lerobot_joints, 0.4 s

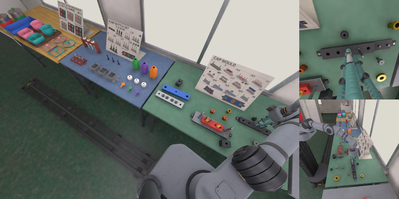R joints 16 2 84 35 -19 68 -82, 702 -212 64, 3 -1 -100, 70 -71 3, 21. Torso joints 874. Base. Head 40 60. Camera -9 211 891, 38 32 -87, 64 -77 0
{"j1.pos": 16.4, "j2.pos": 2.4, "j3.pos": 84.4, "j4.pos": 35.5, "j5.pos": -18.7, "j6.pos": 68.2, "j7.pos": -81.9, "grip.pos": 17, "t1.pos": 874.4, "forward.pos": 0.0, "left.pos": 0.0, "turn_left.pos": 0.0, "pan.pos": 40.0, "tilt.pos": 60.3}

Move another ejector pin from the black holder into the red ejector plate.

{"j1.pos": 16.4, "j2.pos": 2.4, "j3.pos": 84.5, "j4.pos": 35.5, "j5.pos": -18.6, "j6.pos": 68.0, "j7.pos": -81.9, "grip.pos": 5, "t1.pos": 874.4, "forward.pos": -0.1, "left.pos": 0.2, "turn_left.pos": 0.0, "pan.pos": 40.0, "tilt.pos": 60.3}
